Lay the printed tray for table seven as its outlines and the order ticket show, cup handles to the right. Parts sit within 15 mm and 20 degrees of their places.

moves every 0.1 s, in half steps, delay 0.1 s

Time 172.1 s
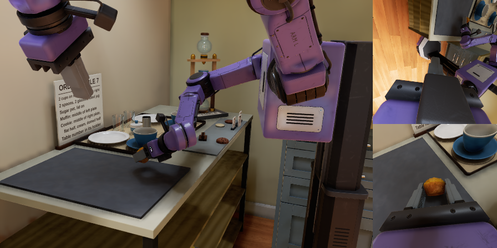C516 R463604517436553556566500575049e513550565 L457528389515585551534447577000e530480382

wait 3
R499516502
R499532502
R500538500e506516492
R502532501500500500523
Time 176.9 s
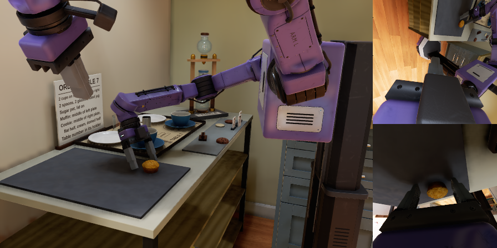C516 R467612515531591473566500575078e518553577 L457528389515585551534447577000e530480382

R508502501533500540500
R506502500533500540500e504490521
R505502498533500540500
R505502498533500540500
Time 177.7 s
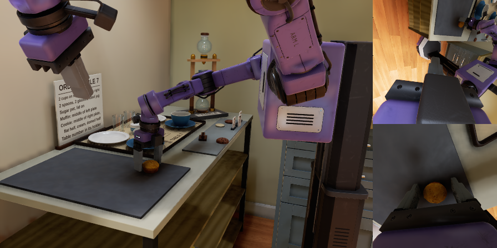C516 R469613515489599510566500575078e518549581 L457528389515585551535447577000e530480382

R505500498533500540500
R506500496533500540500
R506500496532500537500e486498466
R503500497523500527500
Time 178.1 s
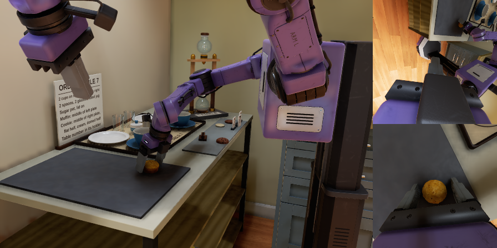C516 R470613514470592526566500575078e516548578 L457528389515585551534447577000e530480382

hold
hold
hold
hold
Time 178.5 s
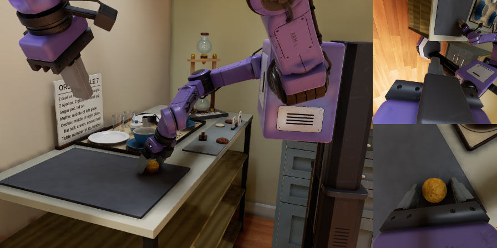C516 R470613514462587533566500575078e515548574 L457528389515585551534447577000e530480382

R503500499500500500497
R503500497
R503500497500500500497
hold
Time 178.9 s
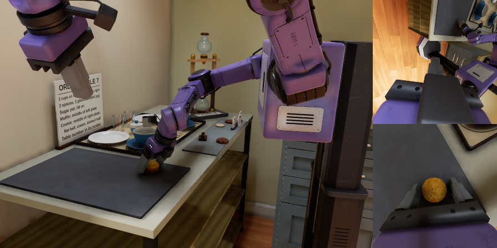C516 R470613513462586533566500575072e515548574 L457528389515585551534447577000e530480382

R503500499500500500497
hold
R502500501500500500497
hold
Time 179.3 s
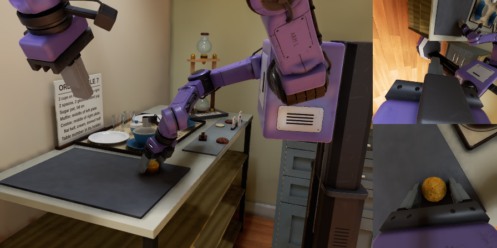C516 R470613513462586533566500575066e515548574 L457528389515585551534447577000e530480382

R500500500500500500497
hold
R500500500500500500497
hold
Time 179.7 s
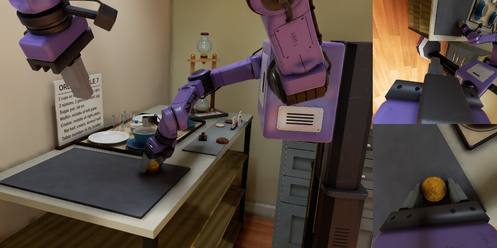C516 R470613513462586533566500575060e515548574 L457528389515585551534447577000e530480382

R500500500500500500497
hold
R500498500500500500497
hold
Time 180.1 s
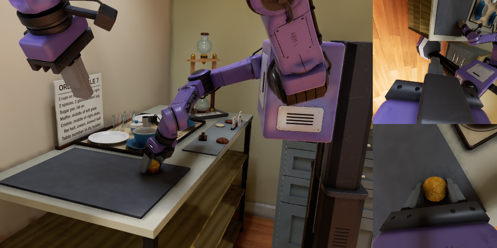C516 R470613513462586533566500575056e515548574 L457528389515585551534447577000e530480382

hold
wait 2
R500500500500500500497
R500500500500500500496
hold
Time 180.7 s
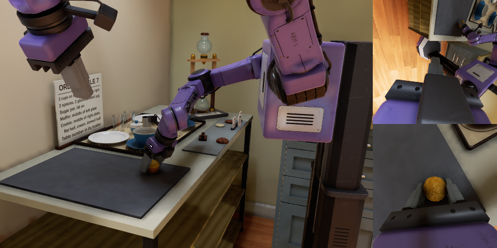C516 R470613513462586533566500575053e515548574 L457528389515585551534447577000e530480382

hold
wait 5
R500486500
R500468500
R495434507e495468513
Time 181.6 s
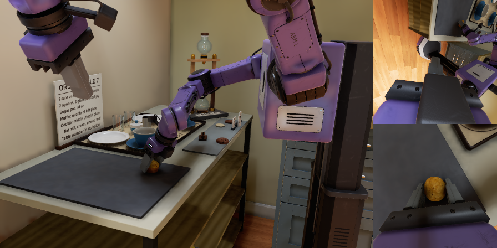C516 R470612513462587533566500575051e515548574 L457528389515585551534447577000e530480382

R489412517500498500500e496458524
R466418551500494500500e508462549
R446444584500492500500e522478568
R425474612501490498500e534492579
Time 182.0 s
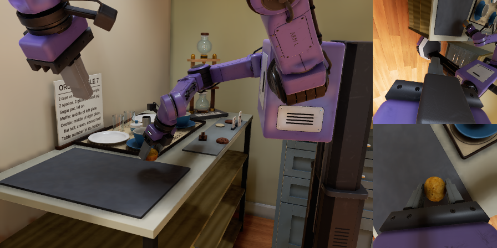C516 R469601515462586532565500576051e514542577 L457528389515585551534447577000e530480382

R416490623500488500500e541502578
R415498627500488500500e542500572
R416500628500488500500e539498562
R415500627502488501500e538496555
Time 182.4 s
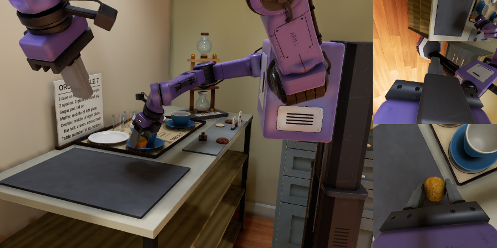C516 R455598536460587530560500580051e522541592 L457528389515585551534447577000e530480382

R415498627502488501500e532496544
R415500627501488503500e527496535
R415500627499490502500e523494529
R415500627499490502500e516496520
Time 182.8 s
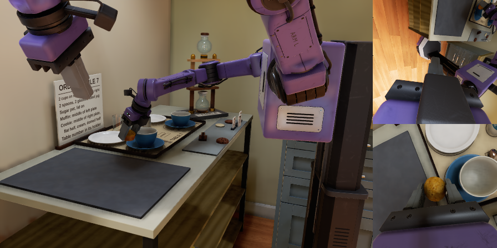C516 R441598557458587527555500584051e526540598 L457528389515585551534447577000e530480382

R415500627500488500500e507496509
R415498627500488500500e498498499
R415504625500488500500e490502487
R421516617499490502500
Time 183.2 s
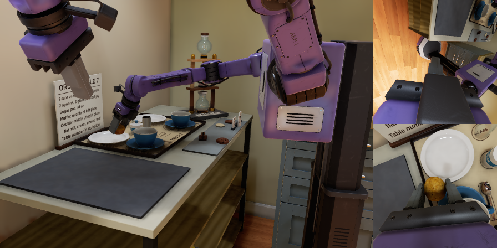C516 R428598577457587525549500587051e526540599 L457528389515585551534447577000e530480382

R428532604501490503500
R450542574
R468542545
R486532518
